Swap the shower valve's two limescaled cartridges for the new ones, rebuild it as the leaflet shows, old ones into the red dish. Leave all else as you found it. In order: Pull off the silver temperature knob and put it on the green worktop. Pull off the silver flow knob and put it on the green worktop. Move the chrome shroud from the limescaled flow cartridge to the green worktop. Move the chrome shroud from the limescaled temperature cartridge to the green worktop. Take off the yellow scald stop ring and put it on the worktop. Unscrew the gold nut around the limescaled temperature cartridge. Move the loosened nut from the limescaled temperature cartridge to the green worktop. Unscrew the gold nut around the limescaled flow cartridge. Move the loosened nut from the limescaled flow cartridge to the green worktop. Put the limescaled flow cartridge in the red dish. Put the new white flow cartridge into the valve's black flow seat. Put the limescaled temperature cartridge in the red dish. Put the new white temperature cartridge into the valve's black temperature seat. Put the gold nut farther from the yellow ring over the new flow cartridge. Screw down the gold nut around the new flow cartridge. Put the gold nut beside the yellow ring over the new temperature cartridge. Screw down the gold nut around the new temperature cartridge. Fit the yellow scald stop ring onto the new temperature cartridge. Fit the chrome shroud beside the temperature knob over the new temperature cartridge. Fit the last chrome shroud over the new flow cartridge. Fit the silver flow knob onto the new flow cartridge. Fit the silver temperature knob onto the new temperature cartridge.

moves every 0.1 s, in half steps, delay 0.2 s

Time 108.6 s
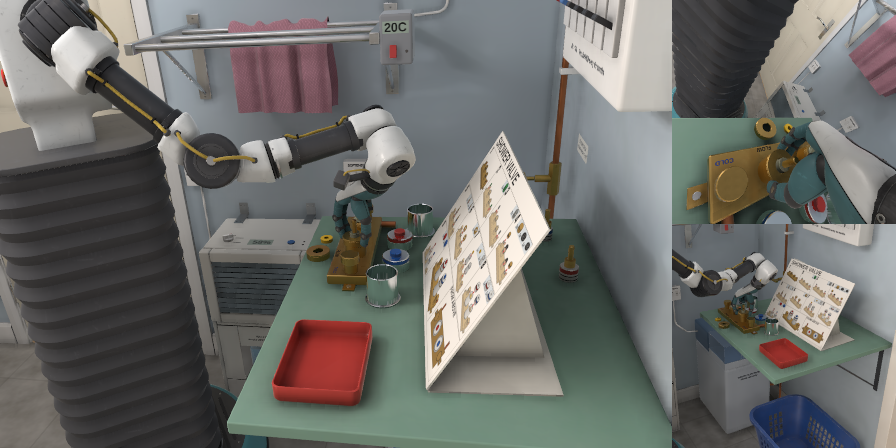C525 R500633515501600500440500580043t516517624i524576626m507576625r490542556l478542551e439581494

Rt497518496i499491498m500492498
Rt499507499i500496499m500496499
R500498504498504501500t500499500i500501500m500501500
R499498503500516500500t500497500i500503500m500503500
R497496504501530502500t500496500i499505500m500505500
R496496500499562503500t499496500i499505500r500500503l501498502
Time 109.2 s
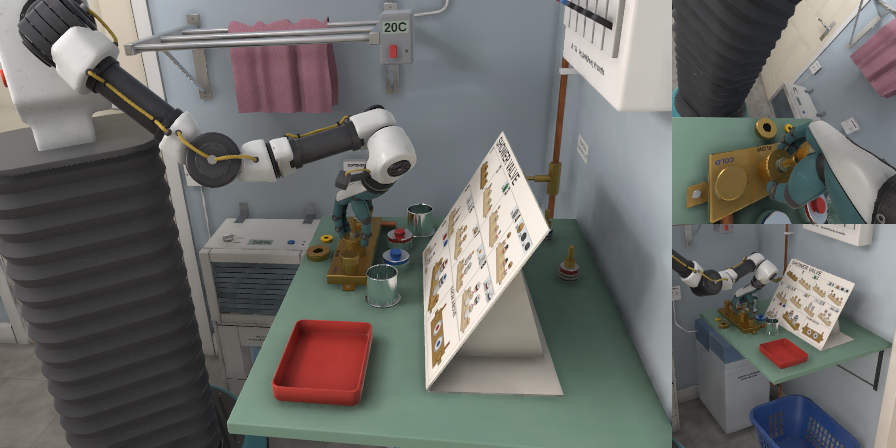C525 R500633515501600500439500579045t517516624i525576625m507577625r490542556l478542551e439581495

R496496500498592501500i499503500r500499504l501498503
R495496498500610500500t499499500i500501500r500497504l501498506
R496496500502614499500t499501500r500499505
R496496502502612499500t499501500i500499500r500499505l500499503
R497496504502608499500r500500504l500500502
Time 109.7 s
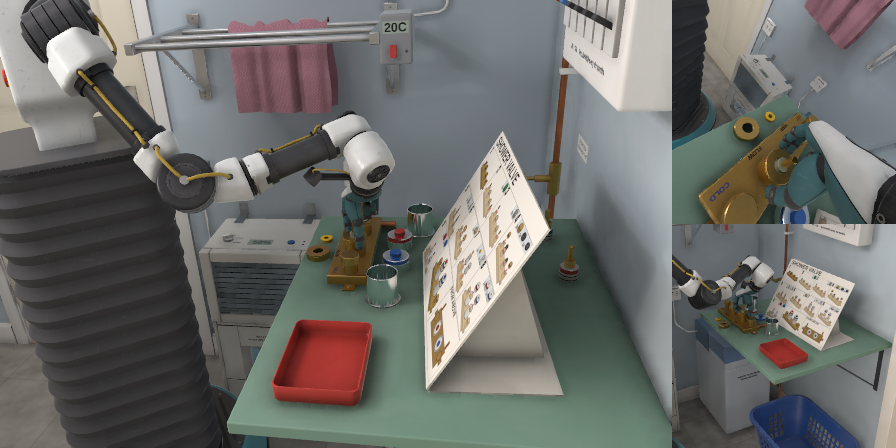C525 R500633515500600499494501600055t516511625i524582626m507582625r490541560l479540554e426587480

R497496504502608499500l500500502
R499498503500606500500
R498498501500608500500r500500501
R500498500499610498500l500500501
R500498500497612499500
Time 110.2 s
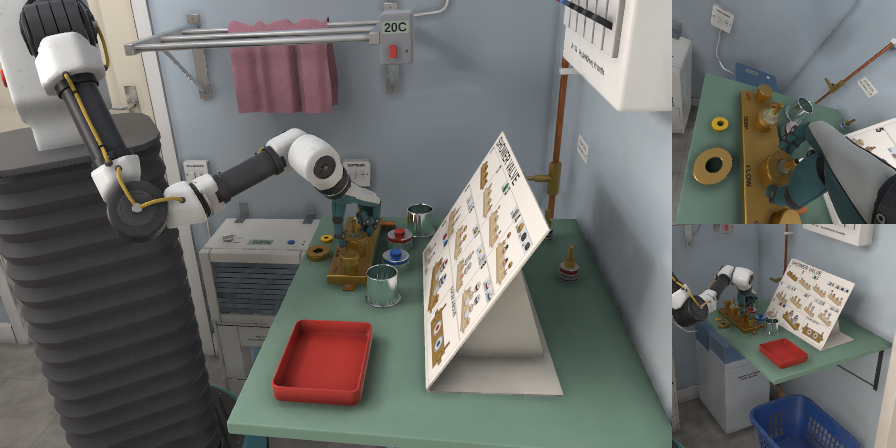C525 R500633516499600500577500563054t515512625i524581626m507582625r490540565l479539559e407596475

R499498503498616501500
R499498503498618501500
R499500503496618502500
R498500501496620502500
R498498501496618502500
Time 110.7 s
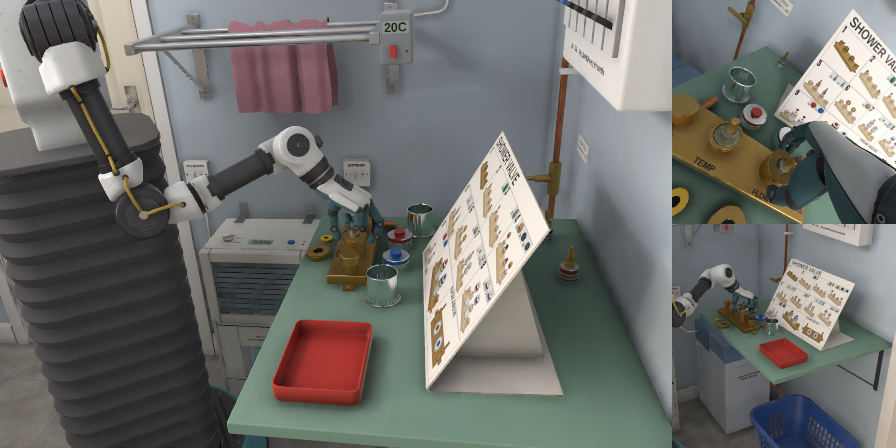C525 R500633515500600502596501472054t515512625i524581626m507582625r490540566l478539560e401604501

R498496501496620502500
R499494503498620501500
R499494503498606501500
R498494501496564502500
R497494499496526502500
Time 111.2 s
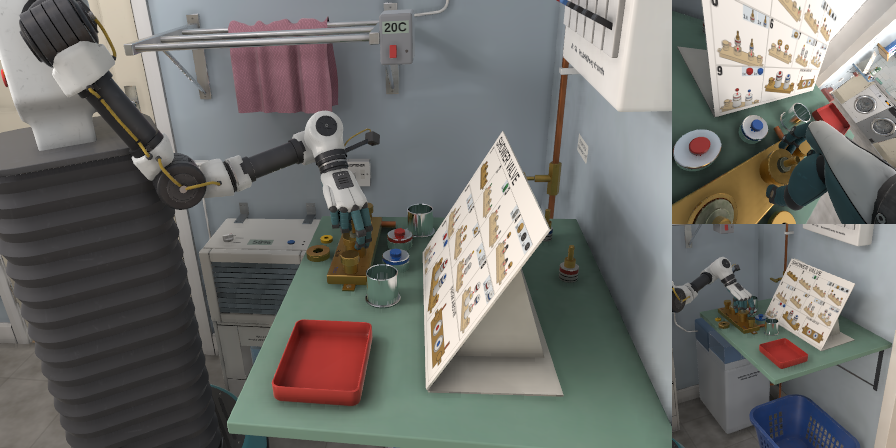C525 R500633516500600502526501403054t515512625i524581626m507582625r490540566l478539560e416597521

hold
hold
hold
hold
R498496501500498500500t500505500i500495500m500495500
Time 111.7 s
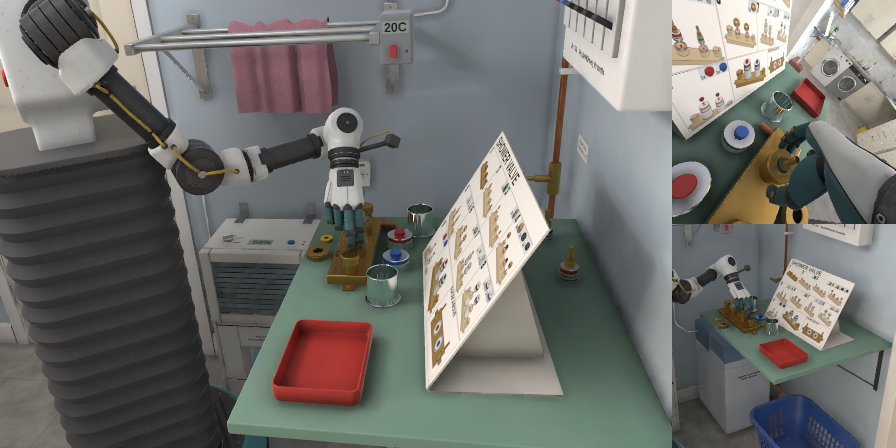C525 R500633515500600500497500400054t515512625i524581626m507582625r490540566l478539560e422593523

hold
Rt500505500i500495500m500495500
R496496502500496500500t500504500i500499500m500501500
R496496502500484500500i500498499m499498499
R496496502500466500500t500511498i499494499m499494498r500500498l501500498
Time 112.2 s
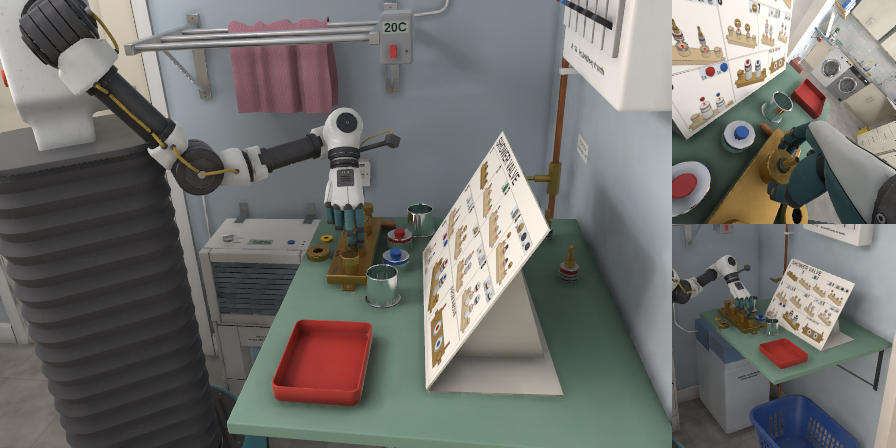C525 R500633515500600500498500400047t515516625i524577626m507578626r490540566l478539560e422593523

R496498502500432500500t501518496i499489498m500489497r500500497
R496498502500402500500t500519496r500500497l501500497
R496496502499386498500t500519496i499488498m500489498r500500497l501500497
R498496501501384497500r500500497
R498496501502382499500r500500497l500500498
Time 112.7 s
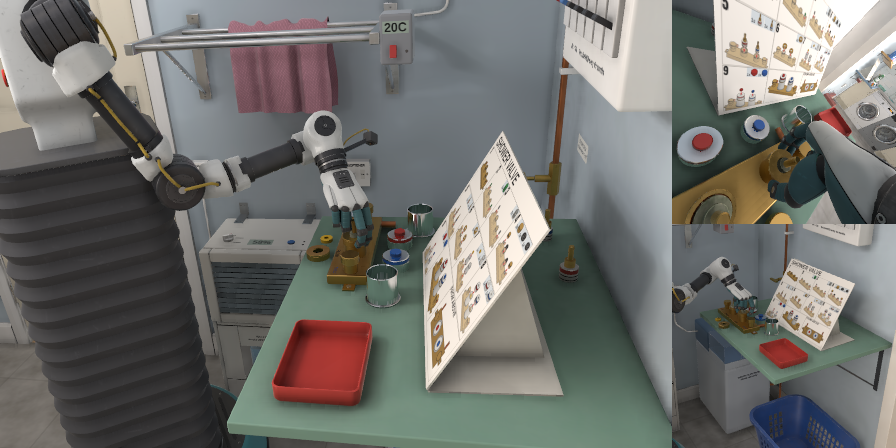C525 R500633516499600500549500413044t516518624i524577625m506578625r490540563l479539557e413599519

R498496501500384500500r500500497l500500498
R498498501499384498500
R498498501502384499500t500520496i499490499r500501497l500501498
R498496501502386499500
R500496500503390501500
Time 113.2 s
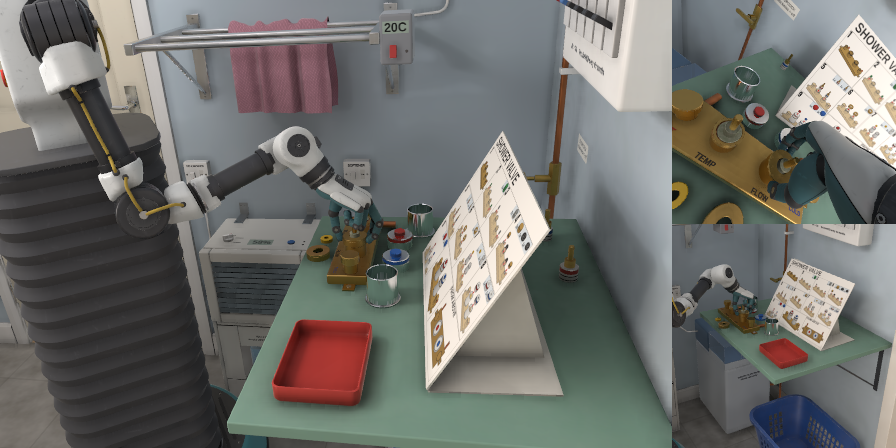C525 R500633516500600499600500496043t516517624i524575625m506576625r490540559l479539554e400604498

R501498502501394502500m500491498r499501499l500501499
R501498502501392502500
R501498502503394501500
R500498500503394501500r500501499l500501499
R501498502501392502500
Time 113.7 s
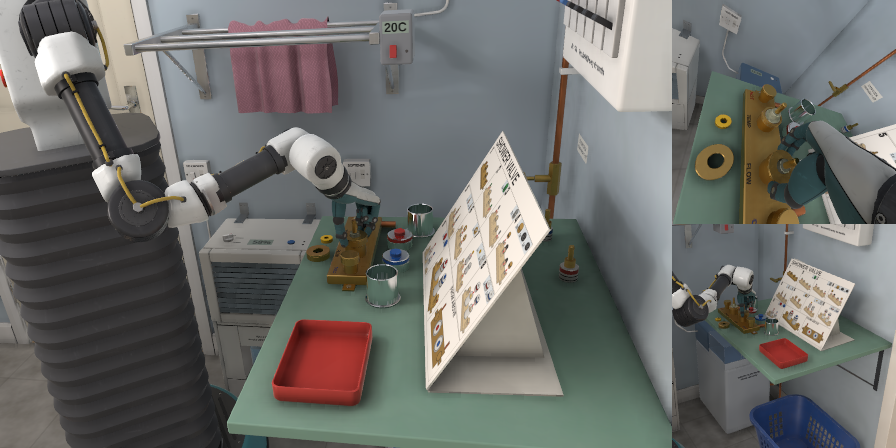C525 R499633515500600499561501580043t515517624i524575625m506576625r490541557l478541552e409594474

R503498501501388502500
R501498502501384502500
R502498504501386502500
R502498504499402503500
R500496504499442503500t498521496r500501500
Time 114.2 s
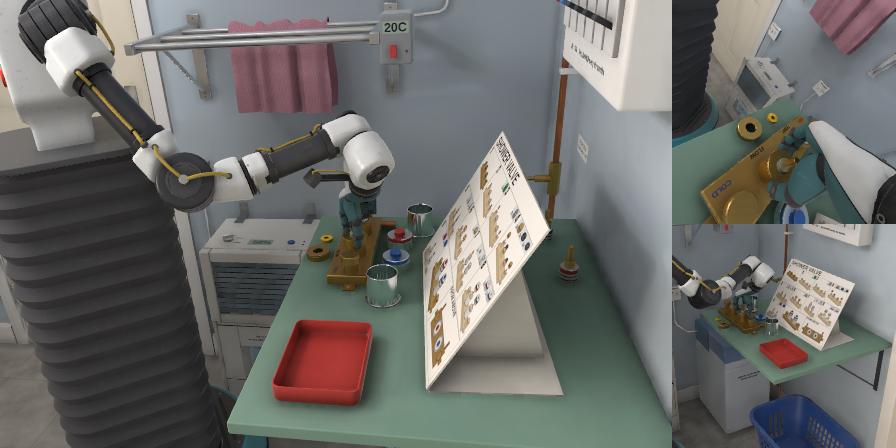C525 R499633515501600500470501595043t516517624i524575625m506576625r490542556l478542551e429586482

hold
hold
hold
hold
hold
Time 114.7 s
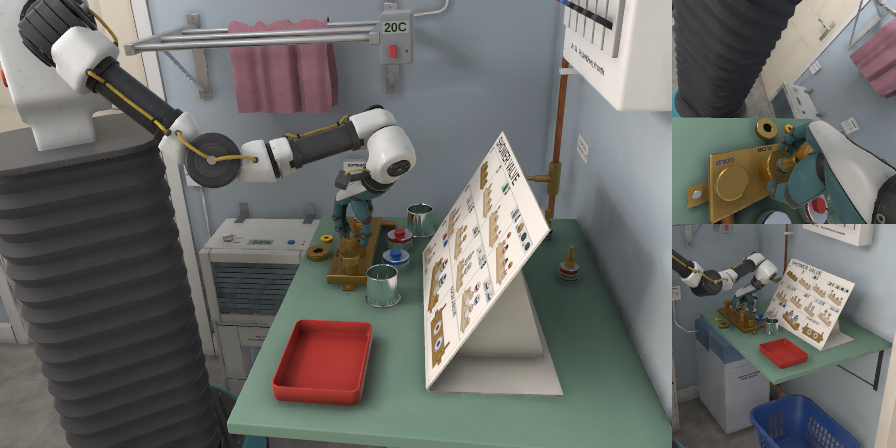C525 R499633515501600500438500579043t516517624i524576626m506576625r490543556l478542551e439581495

hold
R501490493t497520496m500491498
R503482479501502497500
R505470455502506495500
R508458434503512492500t501516496i498487497m500486496
R511450417503514492500t505515497i498487498m499484496
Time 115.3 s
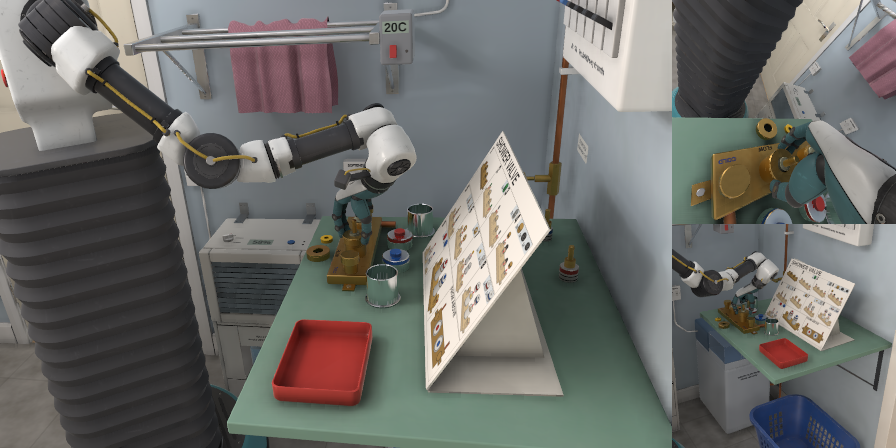C525 R500632514502600501439500579043t512521624i524579626m507581626r490543556l478542551e439581493

R518446405502516490500t503504499
R518450413503516492500t502503500i500495500m497478496
R510452424501516493500t501505499i500494499m500491499
R505454437501514493500t499491504i501501502m500502503r500498507l501498506
R500470464t499492504i501500502m500500503r500497510l501497509
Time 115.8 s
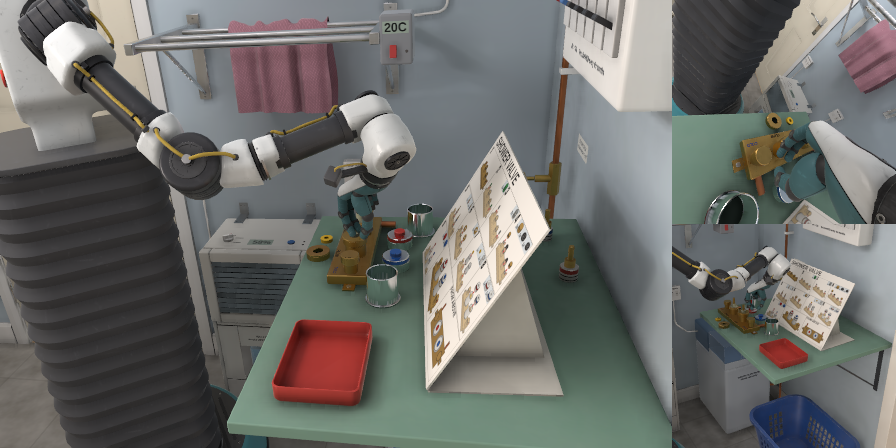C525 R503621493509600503448502585012t516537621i523565624m506565623r490543556l478542551e436576474

R497486488t499495503i501499501m500499502
Rt500502501i500495500m500495500
Rt500505500i500494500m500494500
Rt500505500i500495500m500495500
Rt500505500i500494500m500495500
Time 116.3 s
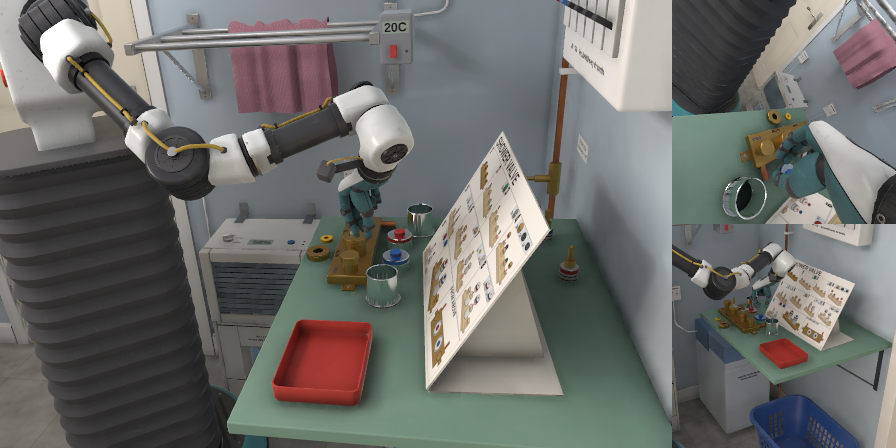C525 R503616487512599503452503588014t515533625i524561626m506562625r490540566l479539560e434572465

Rt500504500i500494500m500494500
Rt500505500i500494500m500495500
R495496509500506500500t500488500i500513500m500511500
R494496521501516502500t500475500i501528501m500523500
R495494536500528504500t500468500i501531500m500527500
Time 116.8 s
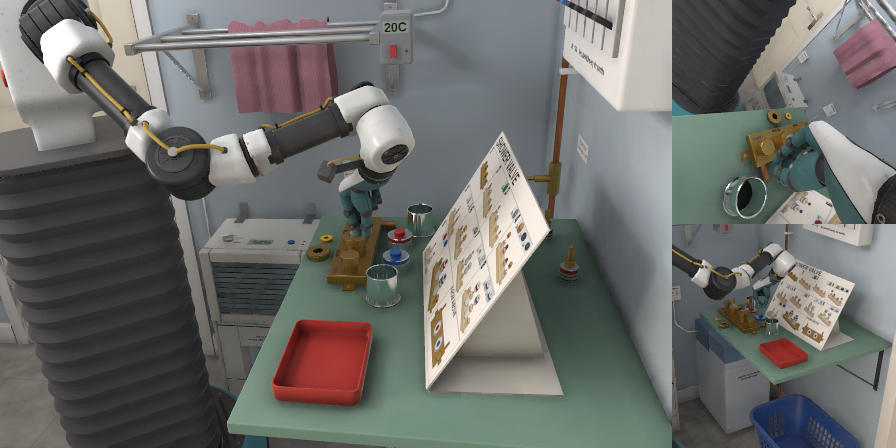C525 R504616487512599503453503588000t515540625i524553626m506554626r490540566l479539560e434572465

R494492552501542506500i500521499m500521500
R493492563501550506500
R491492564503554505500i499503499
R493496563503556505500
R491504560503556507500
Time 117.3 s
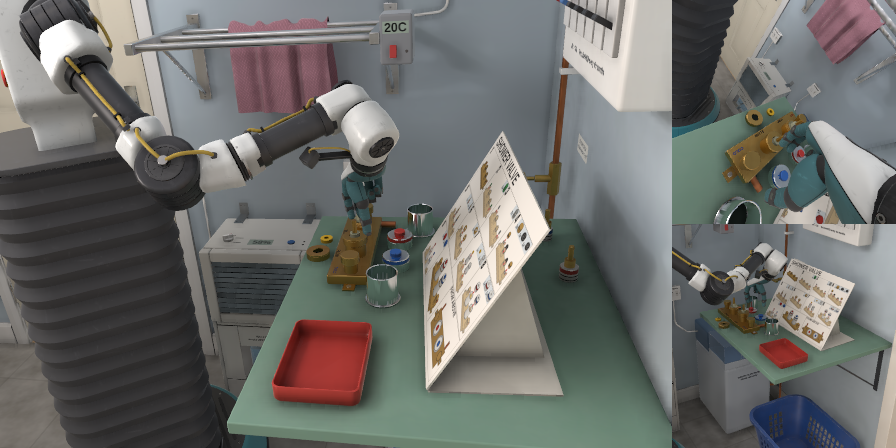C525 R503615498508600500483501598065t515507625i524587626m506586626r490540566l479539560e429575463

R489514559503556507500
R485528556502560508500
R486538545501554506500
R490546529500536504500
R494542514501518502500
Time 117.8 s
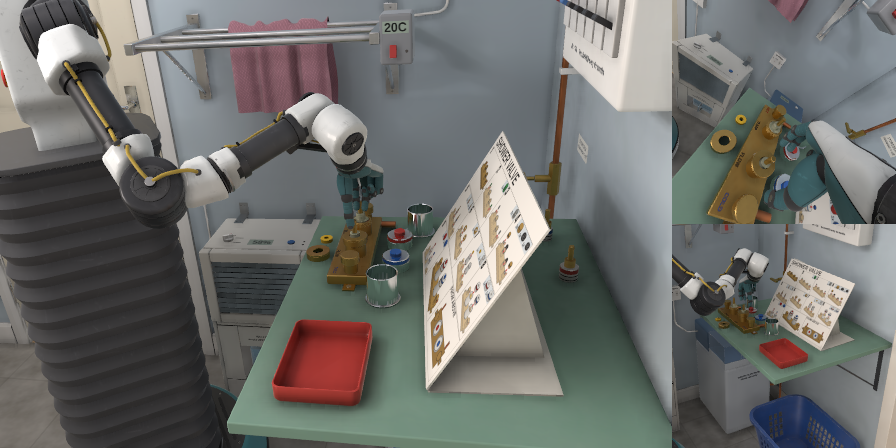C525 R500620512501600500533500595066t515506625i524587625m506587626r490540566l479539560e421583464

R496524506500506500500
R498508501
hold
hold
hold
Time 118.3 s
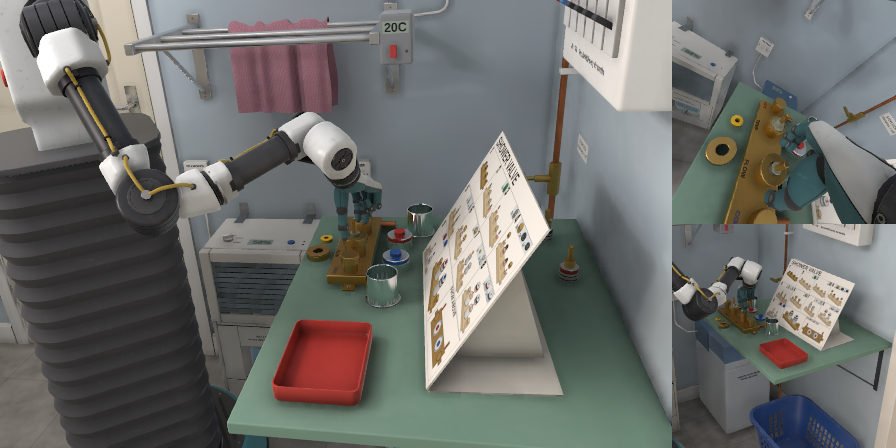C525 R499627515500600500544500590066t515506625i524587625m506587626r490540566l479539560e416589469

R499510503t500504500i500495500m500495500
R499522503
R499526503i500495500m500495500
R498522501t500503500i500495500m500495500
R498512501t500504500i500495500m500494500
Ri500495500m500494500
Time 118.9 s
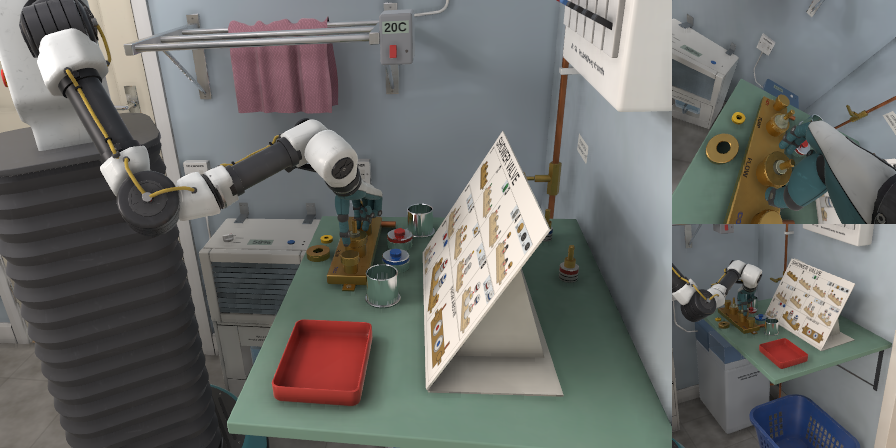C525 R499631515500600500544500590057t515509625i524582625m506581626r490540566l479539560e415590471

Rt500504500i500495500m500494500
Rt500504500i500495500m500499499
Rt500504500i500499500m500500499
Ri500498500m500496499
Rt500510498i499495499m500492498r500501498l500500498
R498496501499496498500t501517497i499490498m500488497r500500497
